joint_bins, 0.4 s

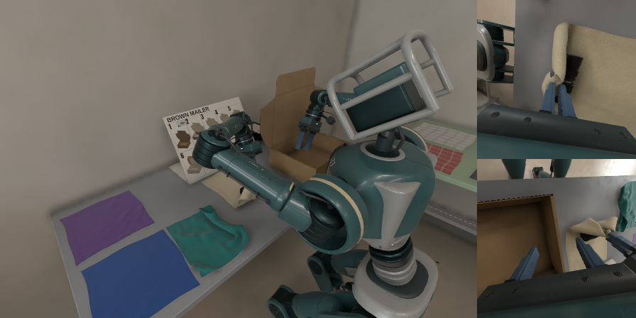R joints 112 60 -93 122 -58 77 -123, 355 -148 146, -4 42 -91, -7 90 42, 72. L joints 112 21 -110 85 -48 93 -32, 413 79 95, -40 0 -92, 92 0 -40, 8. Torso joints 266. Base. Camera -134 629 624, 65 -56 -52, -66 -75 -2

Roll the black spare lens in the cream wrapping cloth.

128 128 128 128 128 128 128 168 109 111 126 80 135 152 105 17 128 128 128 128
